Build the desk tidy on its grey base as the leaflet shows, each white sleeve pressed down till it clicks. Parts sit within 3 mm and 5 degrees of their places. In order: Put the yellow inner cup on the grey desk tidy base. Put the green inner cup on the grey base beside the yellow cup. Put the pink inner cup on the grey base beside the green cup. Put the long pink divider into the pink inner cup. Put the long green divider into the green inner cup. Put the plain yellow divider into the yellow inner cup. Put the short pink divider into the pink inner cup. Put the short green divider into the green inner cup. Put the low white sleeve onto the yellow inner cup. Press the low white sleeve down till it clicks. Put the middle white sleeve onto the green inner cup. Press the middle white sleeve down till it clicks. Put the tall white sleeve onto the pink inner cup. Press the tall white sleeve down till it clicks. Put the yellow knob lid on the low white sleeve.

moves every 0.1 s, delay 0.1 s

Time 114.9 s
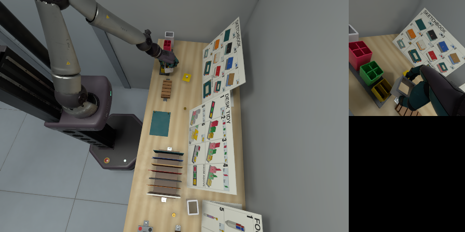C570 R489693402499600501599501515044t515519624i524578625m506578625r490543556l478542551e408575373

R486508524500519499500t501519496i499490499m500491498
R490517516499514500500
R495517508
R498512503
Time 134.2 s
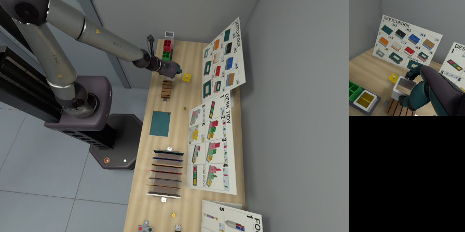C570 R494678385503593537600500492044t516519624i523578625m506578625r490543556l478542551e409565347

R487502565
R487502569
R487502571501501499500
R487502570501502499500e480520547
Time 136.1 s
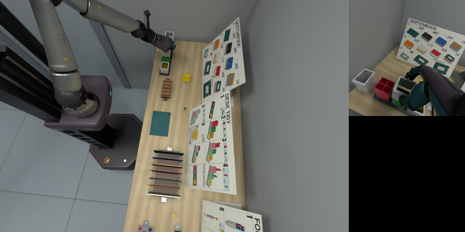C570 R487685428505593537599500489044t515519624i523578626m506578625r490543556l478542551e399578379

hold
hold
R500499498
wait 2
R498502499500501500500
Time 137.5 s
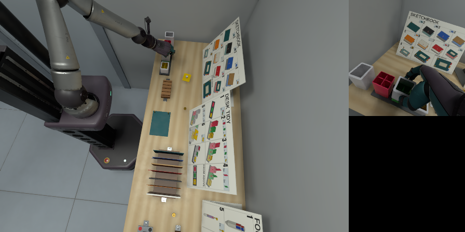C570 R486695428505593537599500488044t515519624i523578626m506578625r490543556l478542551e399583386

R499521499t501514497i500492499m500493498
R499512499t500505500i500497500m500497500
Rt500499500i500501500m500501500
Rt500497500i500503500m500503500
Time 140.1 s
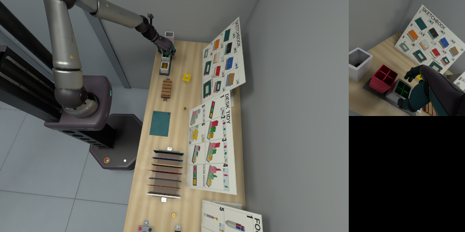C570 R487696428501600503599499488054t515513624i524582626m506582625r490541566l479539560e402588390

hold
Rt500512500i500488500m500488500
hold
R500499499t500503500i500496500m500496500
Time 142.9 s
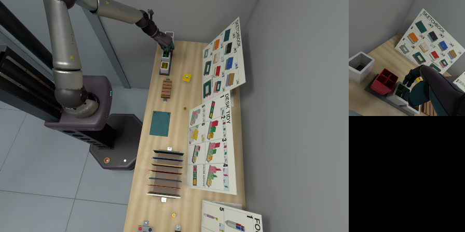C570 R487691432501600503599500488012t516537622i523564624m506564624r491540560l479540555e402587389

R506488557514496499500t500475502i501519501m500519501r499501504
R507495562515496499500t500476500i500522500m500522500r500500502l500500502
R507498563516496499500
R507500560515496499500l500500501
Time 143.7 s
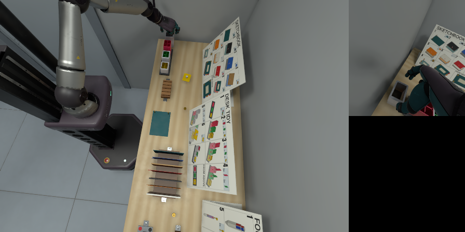C570 R492689466502596530600500495073t515503624i524591625m506591625r490540566l478539559e409595395

hold
R499501499
hold
hold
hold
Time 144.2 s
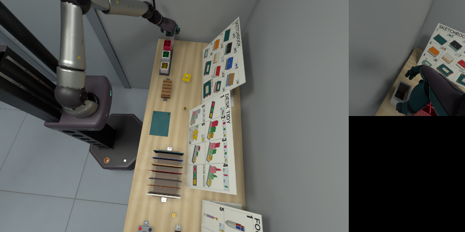C570 R492691467502595531600499496073t515503624i524591625m506591625r490540566l478539559e409597396

R499507499
R499515499
R499522499
R499522499
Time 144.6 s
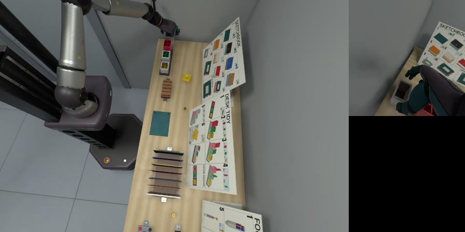C570 R492694467502595531600499496073t515503624i524591625m506591625r490540566l478539559e409598397

R499516499
hold
hold
Rt500506500i500494500m500494500
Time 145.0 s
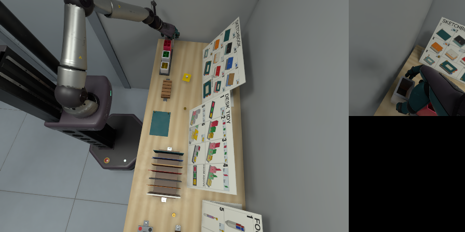C570 R492700467502595531600499496073t515503624i524591625m506591625r490540566l478539559e409602399

Ri500489500m500489500
Rt500506500i500490500m500494500
Rt500505500i500495500m500495500
Rt500505500i501500500m500497500
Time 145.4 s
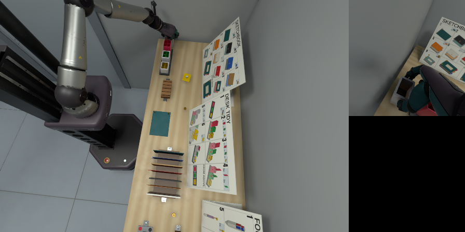C570 R492700467502595531600499496058t515509624i524581625m506582625r490540566l478539559e409602399

Rt501516499i500492499m500493499r500500499l501501499
Rt502531495i499484498m500486497r500500497l501501498
Rt503539491i498479497m500481495l501500497
R499497499t503534493i498482497m499484496r500500497l500500497
R499488499t502530494i498484497r500500497
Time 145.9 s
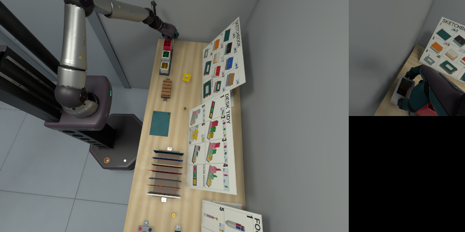C570 R492700467502595531600499496053t515512624i524580625m507580625r490540564l479539557e409602399

R499476499t502525496i499487498m499488497r500500497l500501498
R499458498500498500500t502519498i499490499m500491498r500500497l501501498
R499445496500495500500t501514499i499492500m500493499r500500497l501501498
R499442493500489501500t501511499i499494499m500495499l500501498
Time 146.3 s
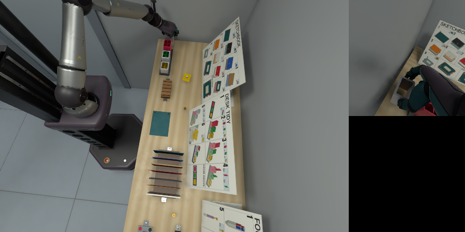C570 R492691467502595531600499497054t515511625i524580625m506580625r491540560l479540554e409595395

R499446489500483501500t501510499i500494499r499501498l500500498
R500457487500478500500t501512499i500493499l500501498
R499467487500475500500t501516498i499491499m500493498r500501499l500501499
R499475487500475500500t501519498i499490499m500492498r500501499
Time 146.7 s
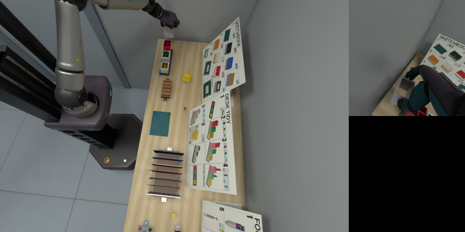C570 R492677464496595531599500512055t515510624i524580625m506580625r490541558l479541552e413586385

R499480487500475500500r500501499
R499484487501475500500t501519498r500501499
R499487487501475500500m500492499r500501499
R499489487501474500500
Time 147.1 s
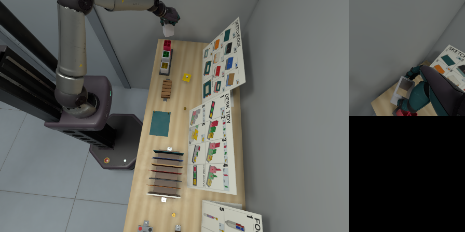C570 R491670460488595528592500539054t515510624i524580625m506580625r490542557l478542551e425580371

R499490487501474500500
R498492487500475500500
R498493487500475500500t501517498i499491499
R498495487500475500500e540517465
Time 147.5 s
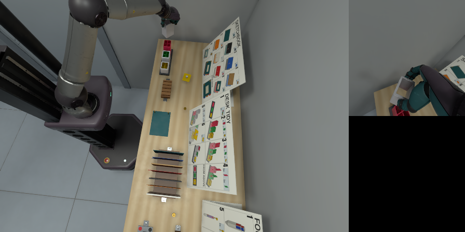C570 R491667456481595524577500563054t515510624i524580625m506580625r490542556l478542551e437580357

R499495487501475500500e539521467
R499496486501475500500e536523471
R499496487501475501500e532524477
R498498487501474501500
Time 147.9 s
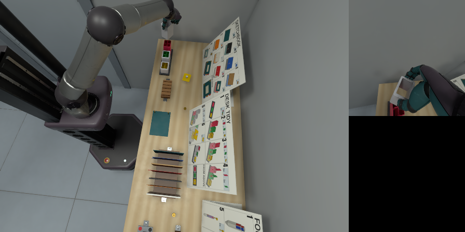C570 R490666452475595517557500582054t515510624i524580625m506580625r490542556l478542551e449585347

R498500487501475501500
R498505487501475500500
R498509488500476500500t500516498m500493498
R499515490500481500500
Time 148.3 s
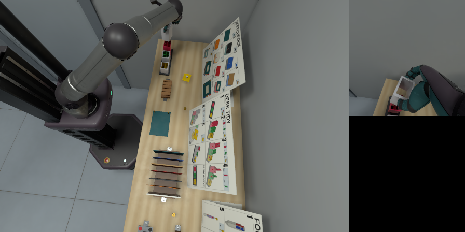C570 R489667447471595509528500596054t515510624i524580625m506580625r490542556l478542551e460595340

R499519493500486500500
R499517495500492500500
R498511497
hold
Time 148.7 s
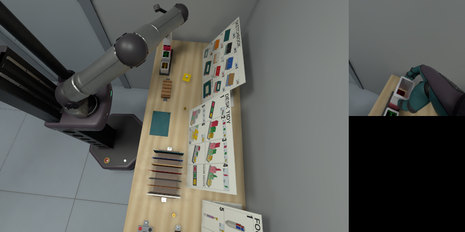C570 R489672445470595504514500599054t514510624i523579625m506580625r490542556l478542551e463600340

hold
R499500499
hold
hold
hold
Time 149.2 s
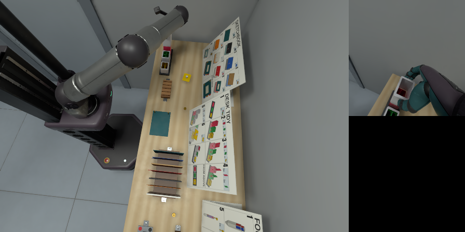C570 R489673445469595504512500599054t514510624i523579625m506580625r490542556l478542551e464601340

R499501500
R499504501500501501500
R499507501
R499509501t502517498m500493499
R499515500
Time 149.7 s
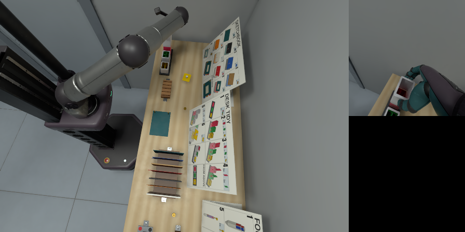C570 R489675446469595504513500599054t514510624i523579625m506580625r490542556l478542551e464602341

R499522499
R499530499
R499535499
R499537499
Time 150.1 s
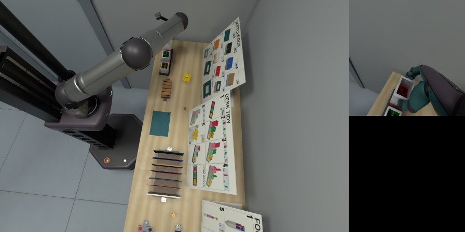C570 R489683446468595504513500599054t515510624i524580625m506580625r490542556l478542551e466605341

R499536499t501516499
R499529499501500499500
R499520499t501512499i500494499m500495499
R499511499t500504500i500498500m500498500
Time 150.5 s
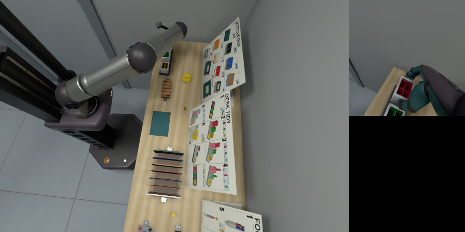C570 R489694446469595504513500599055t515510624i524580625m506580625r490542556l478542551e469611343

R499504499500500500500t500499500i500501500m500501500
Rt500497500i500503500m500503500
Rt500496500i500505500m500505500
hold
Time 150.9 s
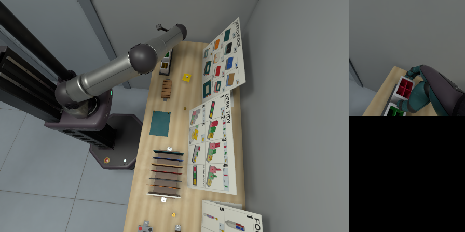C570 R489696446469595504513500599060t515508624i524582625m506582625r490542556l478542551e470612343

Rt500499500i500503500m500503500r500499502l500499501
Rt500501500r500497503l500498504
Ri500501500m500501500r500499506l500499503
Rr500499504l501499506
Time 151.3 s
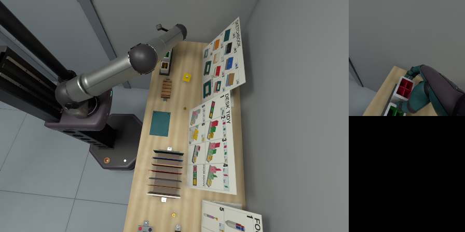C570 R489696446469595504513500599065t515506624i524586625m506586625r490540559l478540554e470612343

Rr500500503
Rt500501500r500500502
Rr500500502
Rr500500502l500500501
Rr500500502
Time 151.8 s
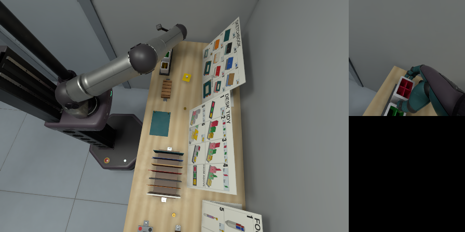C570 R489696446469595504513500599064t515507624i524586625m506586625r490540564l479540559e470612343

R499498499500500498500r500500502
R498496499500500496500
R497493499499500491500
R496490499499499487500
R496487498498499483500
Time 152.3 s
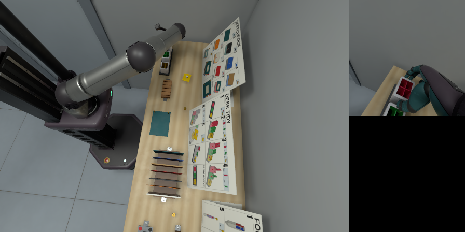C570 R489695446474597504513500599064t515507624i524586625m506586625r490540566l479540559e469610343

R495486498498499482500
R496487498498500483500
R496489499499500486500
R497492499499500489500
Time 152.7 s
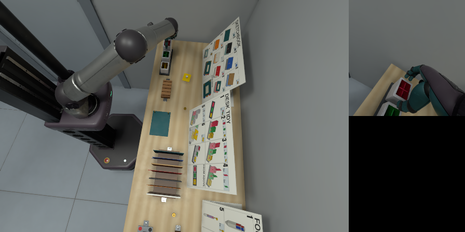C570 R489691445493600501512500599064t515507624i524586625m506586625r490540566l479540559e462600345

hold
hold
hold
Rt500512500i500488500m500488500
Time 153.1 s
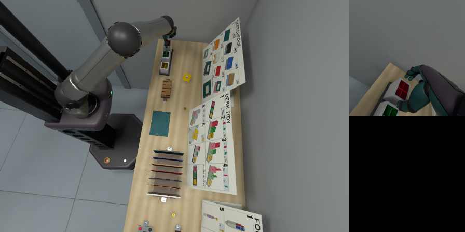C570 R489690445500600500512500599064t515507624i524586625m506586625r490540566l479540559e458595346

hold
Rt500504500i500498500m500498500
Rt501518497i499492499m500493498r500500498l500500499
Rt500503500i500497500m500497500r499500500l500499500
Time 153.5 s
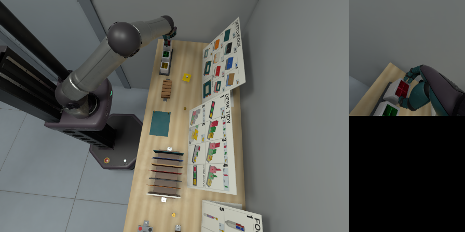C570 R489690445500600500512500599046t515517624i524578625m506578625r490540566l479540559e458595346

Rt501516496i499489498m500489497r500500498l500500499
Rt500494501i500501500m500501501r500500501l500500501
hold
R499502499
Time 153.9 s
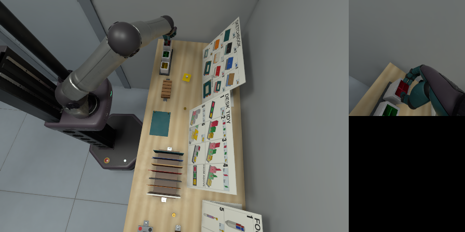C570 R489690445500600500512500599030t515526623i523571625m506571624r490540565l479539559e458595346

R499507499
R499512499
R499515499
R499517498
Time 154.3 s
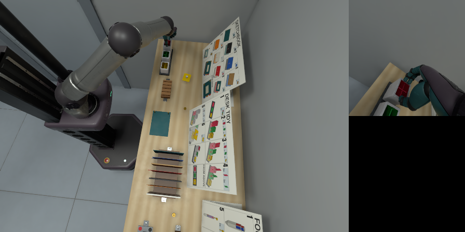C570 R489691446501600501512499599040t515519624i523573625m506573625r490540566l478539560e459596346

R499517498i500501501
Rt500503500i501503501
R499516497t500504500i501504502m500503501
Rt500505500m500504502
Rt500504500m500502501
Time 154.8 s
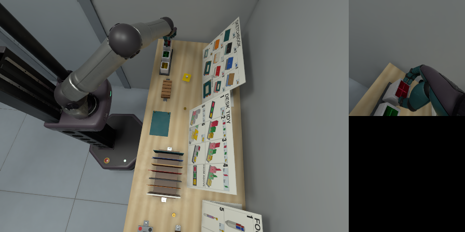C570 R489691446501600502513498599040t515517624i524571624m506572624r490540566l478539560e459596347

Rt500507499i500501500m500499500r500500499l500500499
Rt501511499i500499500m500497500r500500497l501500497
R499515497t500509499m500498500
R499507497t501512499i499498501m500497500r500500497l501500497
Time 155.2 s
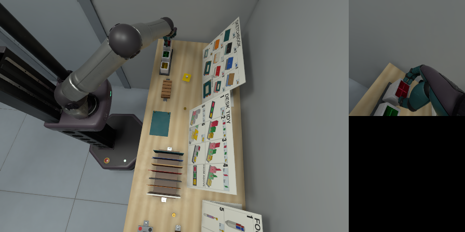C570 R489691446501600502513498599040t515517624i524571624m506572624r490540564l479539558e459596347

R500497495i499498500r500500497
R505488487498502501500r500500497l500500498
R513481478499506500500t500507499i500498500r500500497l500500498
R521485465500511500500t499496500i501504501m500505501r500500502l500500502
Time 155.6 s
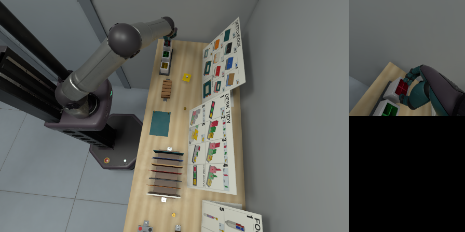C570 R490690444500600501514500599029t516526624i523570624m506569624r490540561l479539555e459596346

R528496453500515500500t499501501i501498501m500497501r500500506l500500505
R533508445499517500500
R535514443499518500500i500495500
R535515443500518500500t501509498i499495499m500496499r500501500l501500500
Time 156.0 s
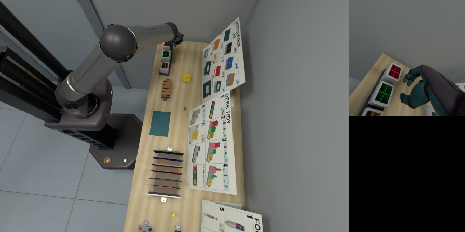C570 R499689429500600500529500596027t515526625i524568626m506567625r490540566l479539559e456591338

R536515443500518500500t500501500i500498500m500499500r500501500l500499500
R536515443500518500500m500501500
R535517443499518500500
R532524449500516500500t500498500
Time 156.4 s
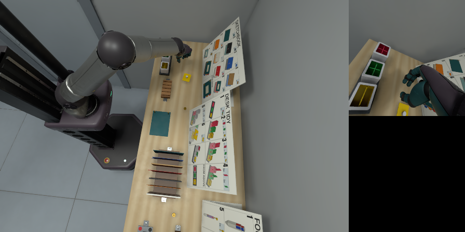C570 R512695409499600500550500586023t515528624i524566625m506566625r490541566l479539559e456589329

R527532456500513499500l500501500
R518536470500509500500
R510533482
R503523492
